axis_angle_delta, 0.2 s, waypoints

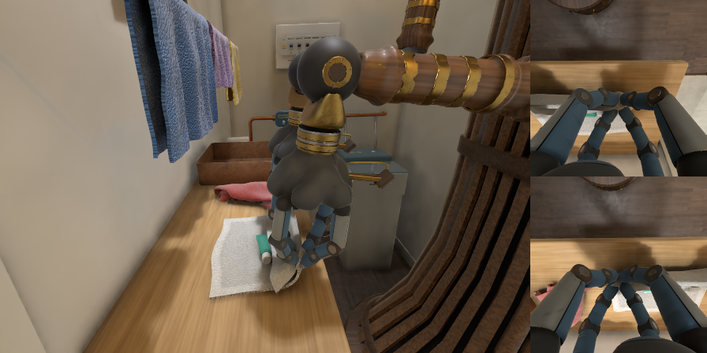R 492 69 919, 13 0 -99, 70 71 9, 12, tips 0 -16 177, 16 0 176, 0 16 176, -15 2 176. L 492 263 919, 12 0 -99, -71 70 -9, 14, tips 0 17 176, 16 0 177, -1 -17 176, -15 -2 176. Base. Camera 534 632 1202, 3 -93 -36, -100 -2 -3

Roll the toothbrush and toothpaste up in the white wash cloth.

right position: -1.1 -0.1 -1.0; rotation: 0.03 -1.00 0.00 3.0; gripper: 0.0; thumb: 0.0 0.4 -0.2; index: -0.8 0.0 -0.4; middle: 0.0 -0.8 -0.4; ring: 0.5 -0.2 -0.3
left position: -1.2 0.1 -1.0; rotation: 0.03 -1.00 0.00 3.0; gripper: 0.0; thumb: 0.0 -0.3 -0.1; index: -0.7 -0.1 -0.3; middle: 0.1 0.8 -0.4; ring: 0.6 0.1 -0.3
base: 0.0 0.0 0.0
